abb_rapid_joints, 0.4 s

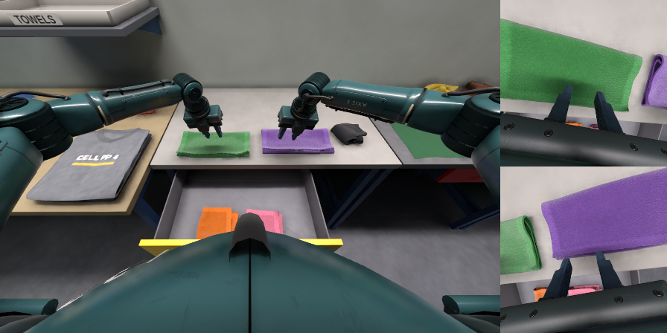R joints 86 30 -96 78 -99 65 -131, 598 -133 893, 27 13 -95, 4 -99 -13, 39. L joints 84 27 -94 71 82 -64 45, 617 132 885, 27 -14 -95, -3 -99 14, 36. Torso joints 385. Base. Head 0 50. Camera 106 -1 1309, 64 0 -77, 0 -100 0
T_ROB_R: MoveAbsJ [86.0,30.0,-96.3,77.6,-98.9,64.8,-131.0], vmax, fine, tool0;
T_ROB_R: g_MoveTo 39.4;
T_ROB_L: MoveAbsJ [83.8,27.4,-94.2,70.8,81.7,-64.4,44.6], vmax, fine, tool0;
T_ROB_L: g_MoveTo 36.2;
Set_torso [385.2];
Set_base [0.0,0.0,0.0];
Set_head [-0.1,50.0];

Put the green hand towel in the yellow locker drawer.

T_ROB_R: MoveAbsJ [86.0,29.9,-96.3,77.5,-98.9,64.8,-131.0], vmax, fine, tool0;
T_ROB_L: MoveAbsJ [83.8,27.3,-94.2,70.7,81.8,-64.4,44.5], vmax, fine, tool0;
Set_base [2.1,62.8,0.0];
